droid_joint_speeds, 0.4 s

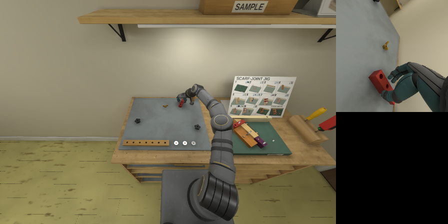R joints 26 81 68 45 -43 48 -67, 697 42 906, 27 -13 -95, 42 91 -1, 30, tips 13 19 104, 20 62 105, 5 62 105. Torso joints 574. Base. Head 0 49. Camera 19 159 1544, 66 0 -75, 0 -100 0

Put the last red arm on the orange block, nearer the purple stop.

[-0.01, 0.03, -0.01, -0.02, 0.01, -0.02, -0.02, 0.61, 0.001, -0.010, 0.002, 0.000, -0.003, 0.000, 0.000, 0.000, 0.000, 0.000, 0.000, 0.000, 0.000, 0.00, 0.00]
